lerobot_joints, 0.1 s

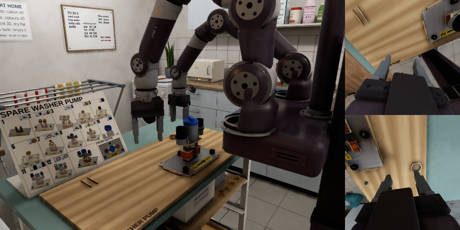R joints -8 48 11 85 1 37 -83, 515 -127 123, -1 0 -100, 100 0 -1, 62. L joints 10 1 41 109 0 28 -48, 352 241 194, 0 0 -100, -61 -79 0, 63. Torso joints 824. Base. Camera -159 744 482, 61 -74 -29, -77 -63 -1
{"right_j1.pos": -7.6, "right_j2.pos": 48.1, "right_j3.pos": 10.8, "right_j4.pos": 84.8, "right_j5.pos": 0.5, "right_j6.pos": 36.9, "right_j7.pos": -83.0, "right_grip.pos": 66, "left_j1.pos": 10.1, "left_j2.pos": 1.1, "left_j3.pos": 41.1, "left_j4.pos": 109.4, "left_j5.pos": 0.1, "left_j6.pos": 28.3, "left_j7.pos": -47.6, "left_grip.pos": 67, "t1.pos": 824.0, "forward.pos": 0.0, "left.pos": 0.0, "turn_left.pos": 0.0}

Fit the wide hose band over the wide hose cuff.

{"right_j1.pos": -5.7, "right_j2.pos": 57.7, "right_j3.pos": 9.4, "right_j4.pos": 75.3, "right_j5.pos": 0.2, "right_j6.pos": 37.6, "right_j7.pos": -84.6, "right_grip.pos": 66, "left_j1.pos": 10.1, "left_j2.pos": 1.2, "left_j3.pos": 41.1, "left_j4.pos": 109.4, "left_j5.pos": 0.0, "left_j6.pos": 28.4, "left_j7.pos": -47.6, "left_grip.pos": 67, "t1.pos": 824.0, "forward.pos": -0.1, "left.pos": 0.0, "turn_left.pos": 0.0}
